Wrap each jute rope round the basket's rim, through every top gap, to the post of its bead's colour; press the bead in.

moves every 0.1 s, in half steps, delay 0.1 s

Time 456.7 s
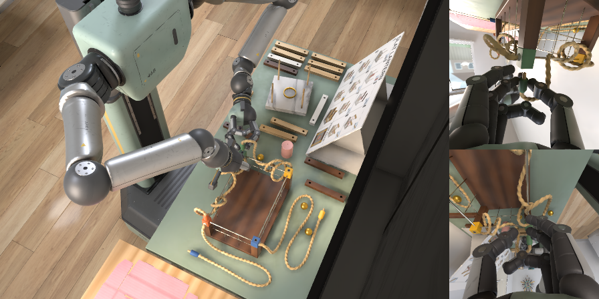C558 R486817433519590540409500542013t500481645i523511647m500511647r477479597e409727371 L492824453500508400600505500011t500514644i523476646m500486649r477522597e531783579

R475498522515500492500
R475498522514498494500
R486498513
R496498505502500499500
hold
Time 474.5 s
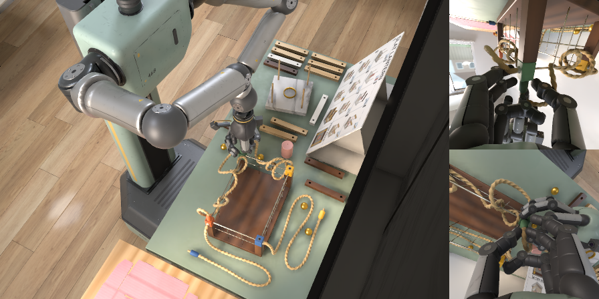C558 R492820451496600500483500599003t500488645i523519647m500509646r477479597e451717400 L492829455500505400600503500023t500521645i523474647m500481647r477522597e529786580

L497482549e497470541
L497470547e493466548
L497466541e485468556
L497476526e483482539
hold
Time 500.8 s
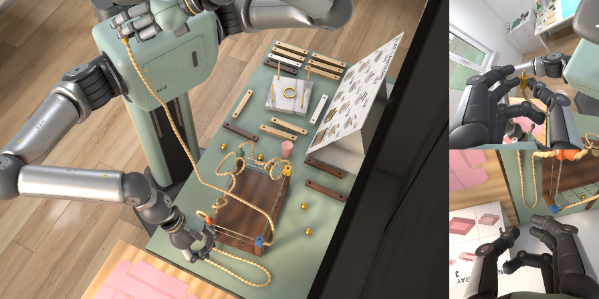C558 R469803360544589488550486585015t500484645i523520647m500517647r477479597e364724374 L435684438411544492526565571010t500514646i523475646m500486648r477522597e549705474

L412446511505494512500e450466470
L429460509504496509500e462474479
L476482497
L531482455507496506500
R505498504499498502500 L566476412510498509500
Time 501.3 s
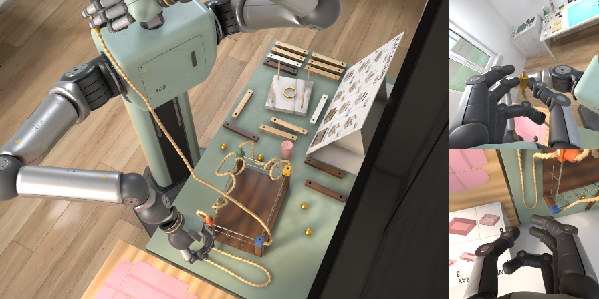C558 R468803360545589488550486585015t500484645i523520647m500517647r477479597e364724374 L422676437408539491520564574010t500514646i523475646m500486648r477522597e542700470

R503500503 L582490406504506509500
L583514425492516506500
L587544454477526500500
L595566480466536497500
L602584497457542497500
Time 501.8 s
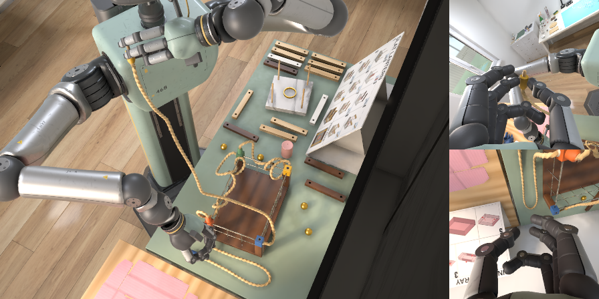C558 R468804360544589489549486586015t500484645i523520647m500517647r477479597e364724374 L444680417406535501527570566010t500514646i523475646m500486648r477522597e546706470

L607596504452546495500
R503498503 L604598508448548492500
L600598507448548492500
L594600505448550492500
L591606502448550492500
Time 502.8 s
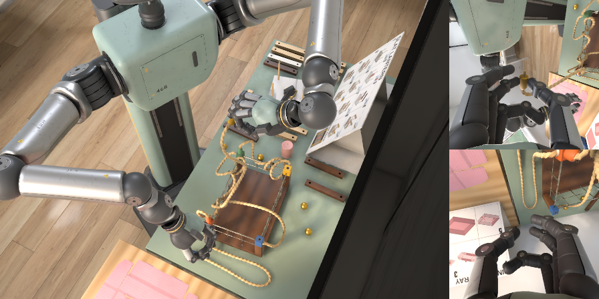C558 R469803360544589489549487586015t500484645i523520647m500517647r477479597e364724374 L492739414430562536543576452010t500514646i523475646m500486648r477522597e547694484

L532630474457546492500
R498496506 L525604478464538494500
R502496509 L517578482472530496500
R504496509 L514568485474526497500
R505494514498500501500 L513572483472528496500
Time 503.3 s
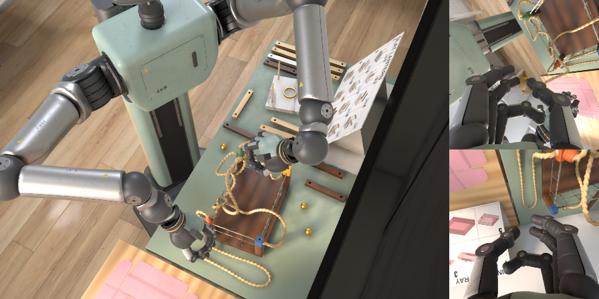C558 R469803361544589489549486586015t500484645i523520647m500517647r477479597e364723374 L500769407447577536521553418010t500514646i523475646m500486648r477522597e533690472

R506490522495500503500 L510588472466538497500
R509486534493500504500 L506600462458546495500
R515482544490500506500 L500602454454550494500
R517478552488500505500 L495596451454550494500
R518478557488500505500 L493592450456550494500
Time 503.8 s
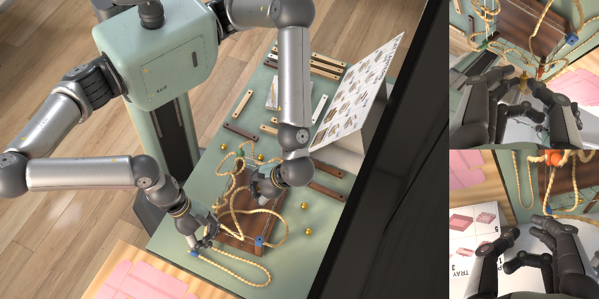C558 R471800369541590483550494586015t500484645i523520647m500517647r477479597e369720374 L501794397462589525486521403010t500514646i523475646m500486648r477522597e525694461

R515480550490500506500e548462505 L491580456460544495500
R509488529 L494546476476526497500
L498512493
R499498504
hold
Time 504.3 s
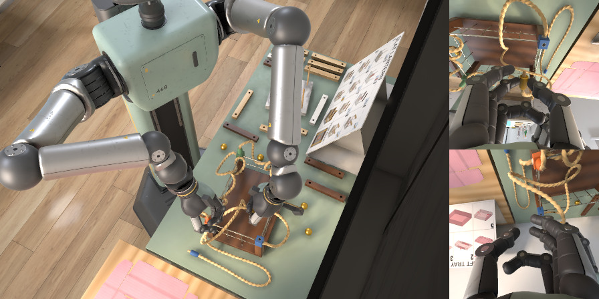C558 R474797376538590478550500587015t500484645i523520647m500517647r477479597e377713375 L501808388469594513462501407010t500514646i523475646m500486648r477522597e522700455

hold
L501498504
R503498505 L502498507
R503498505
hold
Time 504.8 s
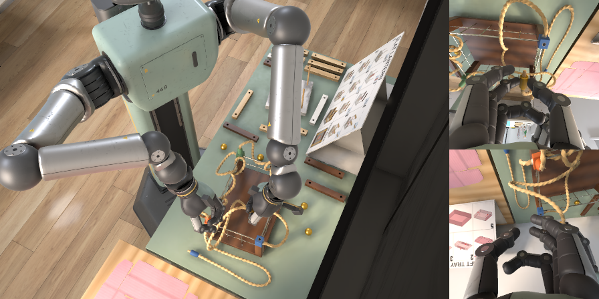C558 R474797376538590478550500587015t500484645i523520647m500517647r477479597e377713375 L501808389469594513463501407010t500514646i523475646m500486648r477522597e522700455

R501498502
hold
hold
hold
hold
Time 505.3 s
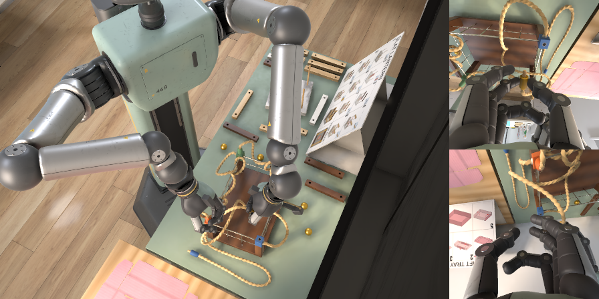C558 R474797376538590478550500587015t500484645i523520647m500517647r477479597e377713375 L501808389469594513463501407010t500514646i523475646m500486648r477522597e522700455

hold
hold
hold
hold
hold
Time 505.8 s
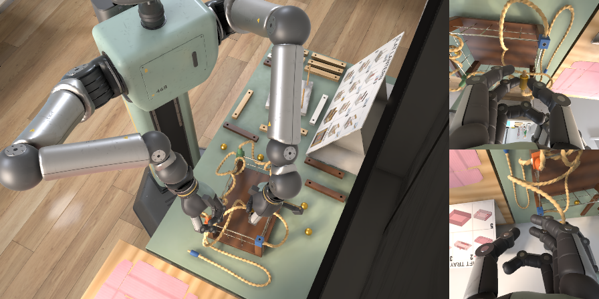C558 R474797376538590478550500587015t500484645i523520647m500517647r477479597e377713375 L501808389469594513463501407010t500514646i523475646m500486648r477522597e522700455

hold
hold
hold
hold
hold
R520512547497486497500
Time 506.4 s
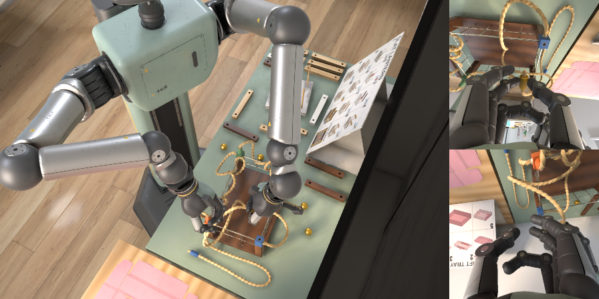C558 R474797376538590478550500587015t500484645i523520647m500517647r477479597e377713375 L501808389469594513463501407010t500514646i523475646m500486648r477522597e522700455

R543524586495472495500
R555530588497472495500 L501498504498500501500
R555532565497480497500e570508494
R551532535499488498500
R543526510
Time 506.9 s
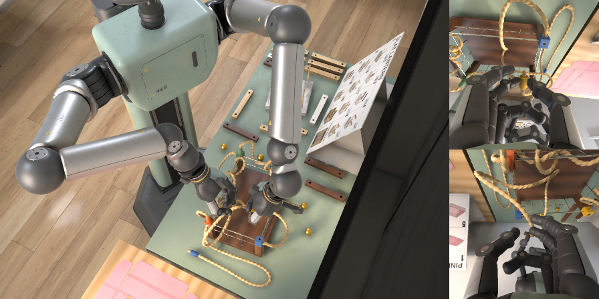C558 R484803392544588483533501594015t500484645i523519647m500516647r477479597e390715373 L501808389468594512463500407010t500514646i523475646m500486648r477522597e522700456

R523514500
hold
hold
hold
hold
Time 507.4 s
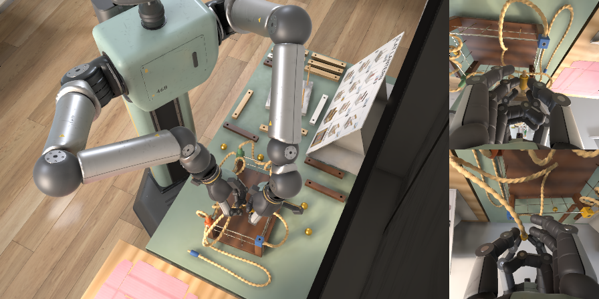C558 R490807393545588484532500595015t500484645i523519647m500516647r477479597e396717373 L500808389468594512463500407010t500514646i523475646m500486648r477522597e522700456

hold
Rt500506499i500484495m500488497
Ri500484495
Rt500506500i500485496
Ri500492498
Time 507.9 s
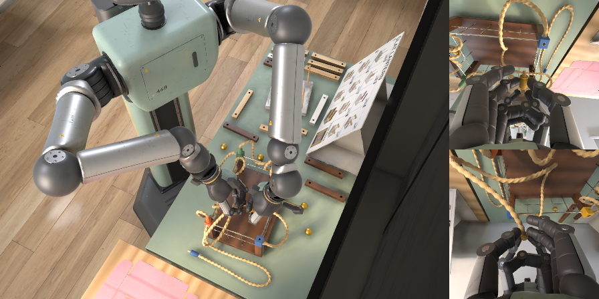C558 R490807393545588485532500595004t500487645i523507643m500509646r477479597e396717373 L501808389468594512463500407010t500514646i523475646m500486648r477522597e522700456

hold
hold
hold
hold
hold
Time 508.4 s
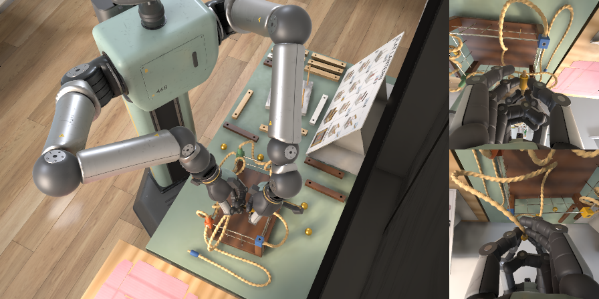C558 R490807393545588485532500595003t500488646i523502642m500510646r477479597e396717373 L501808389468594512463500407010t500514646i523475646m500486648r477522597e522700456

Lt500509499m500494500
Lt500506498
Lt500506497m500495499
Lt500509499m500495500
Lt500506500m500498499
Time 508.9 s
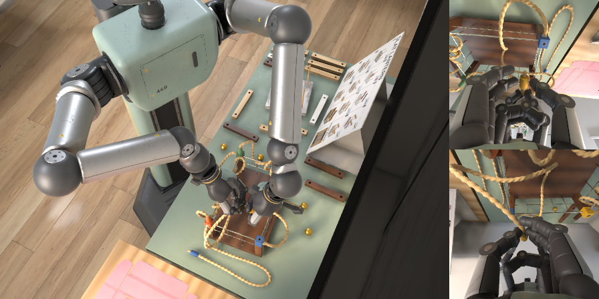C558 R490807393545588484532500595003t500488646i523502642m500510646r477479597e396717373 L501808389468594512463500407020t500519644i523475646m500481648r477522597e522700456

Lt500504501
Lt500500501
hold
hold
hold
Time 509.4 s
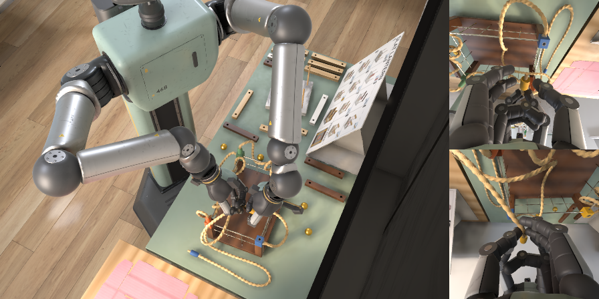C558 R490807393545588485532500595003t500488646i523502642m500510646r477479597e396717373 L501808389468594512463500407027t500523645i523475646m500479647r477522597e522700456

hold
hold
R492506506498500501500 L527486493501500498500
R485518508496500501500 L555480482499500496500
R487544509489500501500 L573512476496500493500
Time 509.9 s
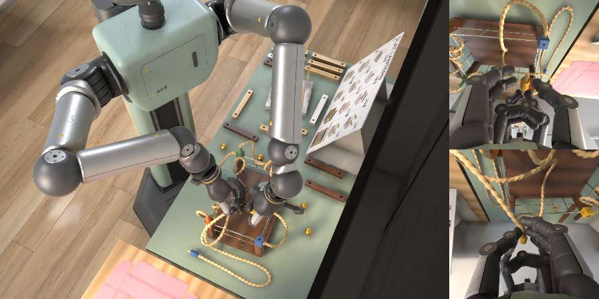C558 R490808394545588484532501595003t500488646i523502642m500510646r477479597e397717373 L503807388469594512463500407026t500523645i523475646m500479647r477522597e523700456

R493568509482502503500e557528497 L580552474495500488500
R497580510482502505500e572532501 L582572473495500488500
R498576506482500505500e571536505 L573576476495500488500
R501566504482500503500e565538505 L547580488494498490500e518582474
R505556504485502502500e560538508 L522584496496500493500e517586478
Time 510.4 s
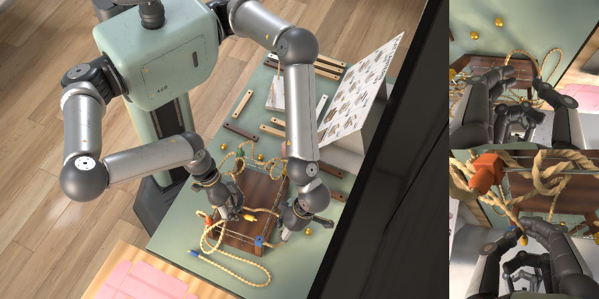C558 R488827395542586471532517593003t500488646i523502642m500510646r477479597e414726373 L525822380478597509463500407026t500523645i523475646m500479647r477522597e529719449

R510552503487502503500e556538509 L510588501498500493500e512588480
R510550501489500503500e551536512 L508586502e505586481
R506530500493500502500e529524508 L506552502e501552488
L501518502499500498500e499520496
Le497506497
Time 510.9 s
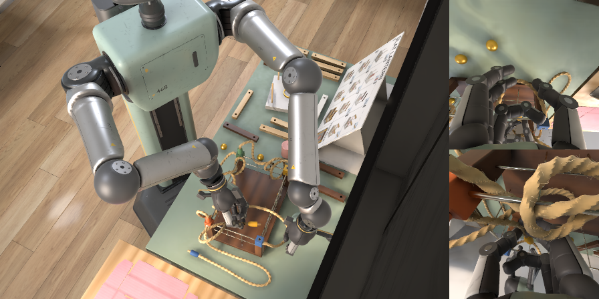C558 R490839395540584463532526591003t500488646i523502642m500510646r477479597e424733375 L528841380481598508463500407026t500523645i523475646m500479647r477522597e531734446

R497496503
hold
hold
hold
R498498499
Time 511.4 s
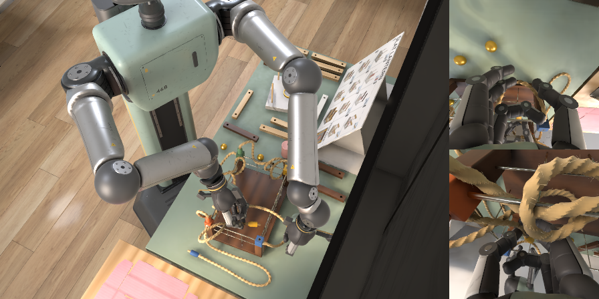C558 R490839395540584462532526591003t500488646i523502642m500510646r477479597e424733375 L528841379482598507463500407026t500523645i523475646m500479647r477522597e531734446

L498498501
hold
R499500502
hold
hold
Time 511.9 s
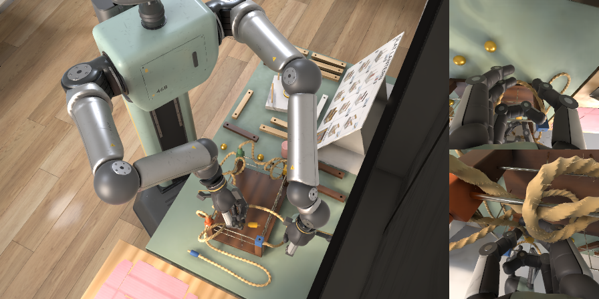C558 R490839394540584462532526591003t500488646i523502642m500510646r477479597e423733375 L528841379482598507463500407026t500523645i523475646m500479647r477522597e531734446

hold
hold
R499496502499500502500 L499502504
R499492504502502509500 L499520504
R500486506502504515500 L496540505e498546491
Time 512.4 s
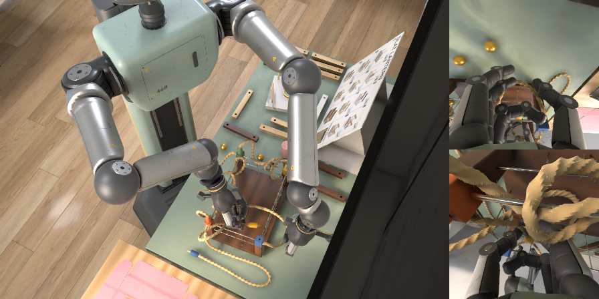C558 R490839394538584462532526591003t500488646i523502642m500510646r477479597e424732376 L528842379482598507463500407026t500523645i523475646m500479647r477522597e531736445

R500484506503504518500 L494548507e496556493
R502484507503502518500 L492546508501500502500e492554490
R501490504503502511500 L483526510502500507500e493542496
R499496504501500504500 L472508513505500514500e495532496
R498498501 L472496513504500516500e499520498
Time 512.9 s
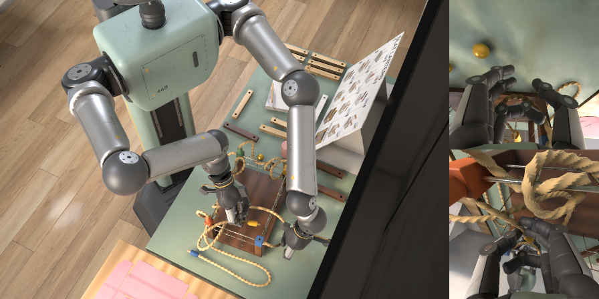C558 R490836395527590464530527591003t500488646i523502642m500510646r477479597e429728378 L525852381480598508463500407026t500523645i523475646m500479647r477522597e531745445

L474490512504500516500
L483474508503500513500
L491462504499500512500
L493454502497500512500
L495458505499500512500
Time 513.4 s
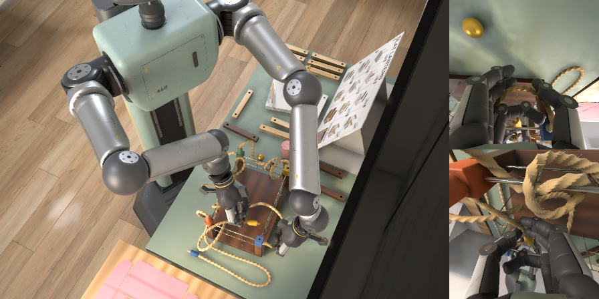C558 R490836395526590464530528591003t500488646i523502642m500510646r477479597e429728378 L520847382467594510463497407026t500523645i523475646m500479647r477522597e533745446

L497472503
hold
hold
hold
hold
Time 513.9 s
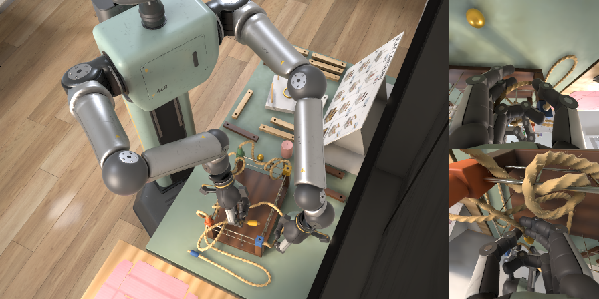C558 R490836395526590464530528591003t500488646i523502642m500510646r477479597e429728378 L519841382462592510463495407026t500523645i523475646m500479647r477522597e535743447

hold
L496498505
hold
hold
hold
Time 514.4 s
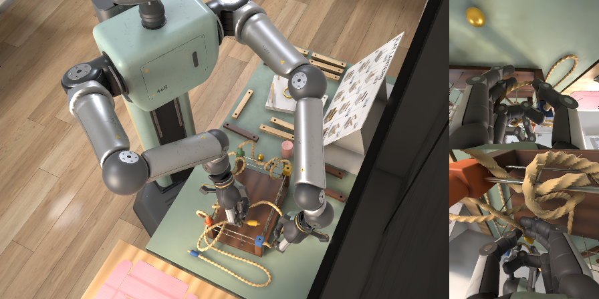C558 R490836395526590464530528591003t500488646i523502642m500510646r477479597e429728378 L519841383462592510463495407026t500523645i523475646m500479647r477522597e535743447

R500498494501516502500 L501514502499500498500
R501496488501528502500 L503530503497500495500
R501498488501528502500 L498532506497500495500
R500498492501522502500 L492522508496500499500
R499498496501514502500 L478512511498500506500
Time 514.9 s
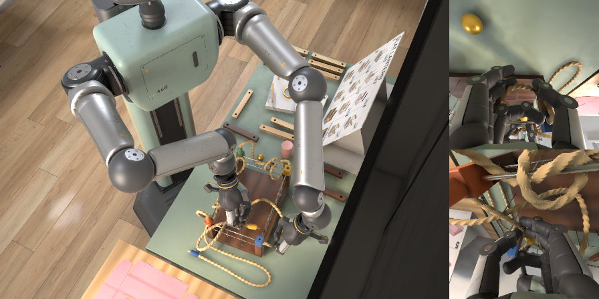C558 R490836392518590461545527585003t500488646i523502642m500510646r477479597e432729380 L519847383465593508463494407026t500523645i523475646m500479647r477522597e535745447

L471502515499500510500
L473490513499502510500
L481482509500502508500
L486470505498500506500
L493462502499500504500
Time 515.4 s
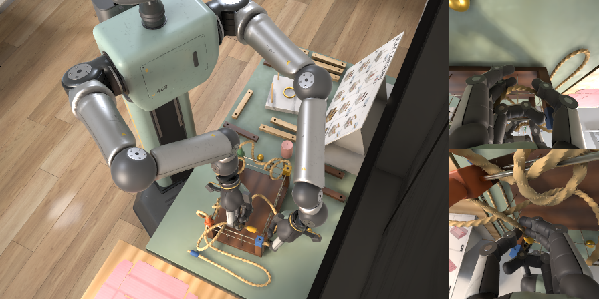C558 R490836392516591461548527583003t500488646i523502642m500510646r477479597e433729381 L514845385457590508463490408026t500523645i523475646m500479647r477522597e540745451

L497458503
L497460503499500502500
L498474501499500502500
hold
R499498502 L499498502
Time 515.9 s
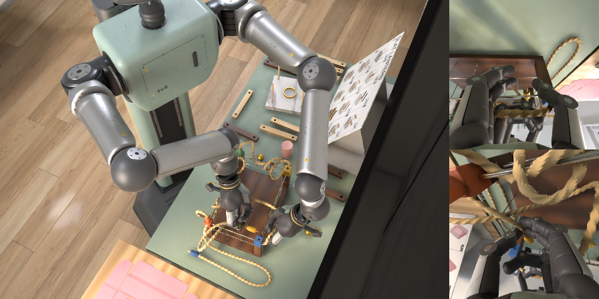C558 R490836392516591461548527583003t500488646i523502642m500510646r477479597e433729380 L513838385456589508463489408026t500523645i523475646m500479647r477522597e542741452

hold
hold
hold
hold
R497498503
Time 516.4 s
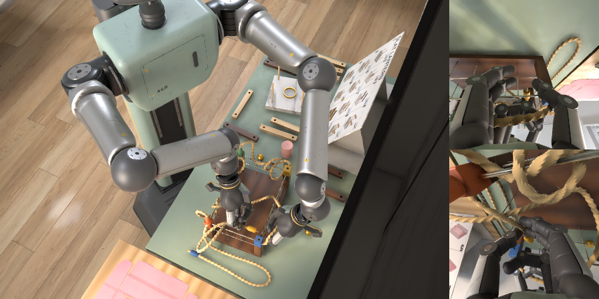C558 R490835392516591461548527583003t500488646i523502642m500510646r477479597e433729381 L513838385456589508463490408026t500523645i523475646m500479647r477522597e541741452

hold
hold
hold
hold
hold
